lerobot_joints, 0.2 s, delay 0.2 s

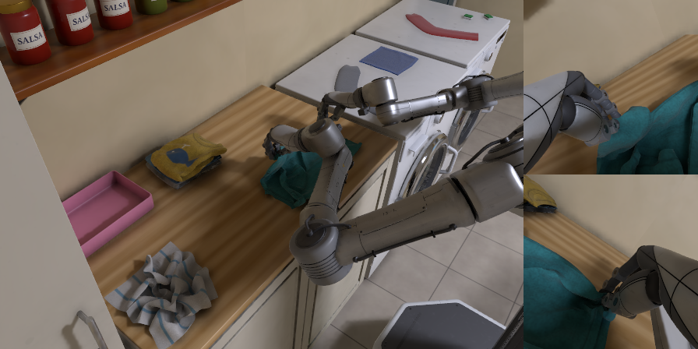R joints 38 35 -55 105 4 -64 71, 694 -93 51, 29 13 -95, 95 8 30, 0, tips 19 50 133, 27 60 137, 4 54 135, -11 51 132. L joints 41 47 -60 113 6 -68 82, 682 162 86, 31 -9 -95, -95 -4 -31, 0, tips 19 -52 131, 26 -64 136, 6 -62 135, -11 -57 131. Torso joints 769. Base. Camera 54 969 915, 49 -56 -67, -76 -65 0
{"right_j1.pos": 38.2, "right_j2.pos": 35.1, "right_j3.pos": -55.5, "right_j4.pos": 105.0, "right_j5.pos": 4.0, "right_j6.pos": -64.1, "right_j7.pos": 70.6, "right_grip.pos": 0, "right_thumb_x.pos": 18.6, "right_thumb_y.pos": 50.4, "right_thumb_z.pos": 132.5, "right_index_x.pos": 27.1, "right_index_y.pos": 60.0, "right_index_z.pos": 136.9, "right_middle_x.pos": 4.4, "right_middle_y.pos": 54.5, "right_middle_z.pos": 134.8, "right_ring_x.pos": -11.5, "right_ring_y.pos": 51.4, "right_ring_z.pos": 131.7, "left_j1.pos": 41.2, "left_j2.pos": 47.4, "left_j3.pos": -59.8, "left_j4.pos": 113.4, "left_j5.pos": 5.8, "left_j6.pos": -68.3, "left_j7.pos": 81.9, "left_grip.pos": 0, "left_thumb_x.pos": 19.1, "left_thumb_y.pos": -51.9, "left_thumb_z.pos": 130.8, "left_index_x.pos": 26.1, "left_index_y.pos": -64.3, "left_index_z.pos": 136.1, "left_middle_x.pos": 6.0, "left_middle_y.pos": -62.3, "left_middle_z.pos": 135.5, "left_ring_x.pos": -11.0, "left_ring_y.pos": -57.5, "left_ring_z.pos": 131.4, "t1.pos": 768.7, "forward.pos": 0.0, "left.pos": 0.0, "turn_left.pos": 0.0}

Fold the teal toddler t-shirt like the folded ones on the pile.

{"right_j1.pos": 34.1, "right_j2.pos": 34.1, "right_j3.pos": -55.5, "right_j4.pos": 106.0, "right_j5.pos": -6.3, "right_j6.pos": -63.0, "right_j7.pos": 73.8, "right_grip.pos": 0, "right_thumb_x.pos": 22.7, "right_thumb_y.pos": 82.5, "right_thumb_z.pos": 113.5, "right_index_x.pos": 19.4, "right_index_y.pos": 33.2, "right_index_z.pos": 124.0, "right_middle_x.pos": 5.2, "right_middle_y.pos": 44.5, "right_middle_z.pos": 129.1, "right_ring_x.pos": -11.5, "right_ring_y.pos": 51.3, "right_ring_z.pos": 131.7, "left_j1.pos": 35.5, "left_j2.pos": 45.4, "left_j3.pos": -60.8, "left_j4.pos": 115.9, "left_j5.pos": -8.5, "left_j6.pos": -72.0, "left_j7.pos": 87.3, "left_grip.pos": 0, "left_thumb_x.pos": 20.0, "left_thumb_y.pos": -69.7, "left_thumb_z.pos": 121.9, "left_index_x.pos": 22.1, "left_index_y.pos": -45.2, "left_index_z.pos": 129.1, "left_middle_x.pos": 5.9, "left_middle_y.pos": -53.1, "left_middle_z.pos": 131.6, "left_ring_x.pos": -11.0, "left_ring_y.pos": -56.5, "left_ring_z.pos": 131.4, "t1.pos": 769.1, "forward.pos": 0.1, "left.pos": 0.0, "turn_left.pos": 0.0}
